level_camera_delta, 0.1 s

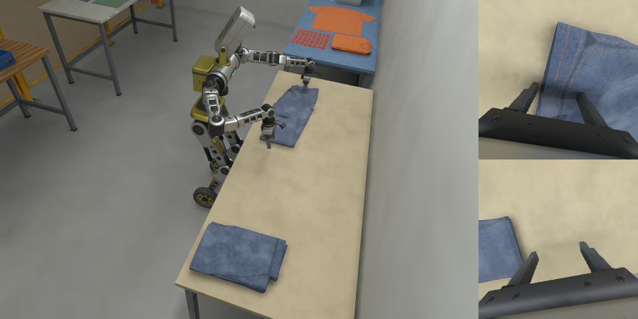R 235 1248 1368, 19 98 -6, -32 0 -95, 80. L 561 1388 2130, -1 100 -5, -31 -5 -95, 76. Base. Camera 2205, 3 72 70, 100 -4 0

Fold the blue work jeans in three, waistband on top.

R500500500 L500503500 B500500500
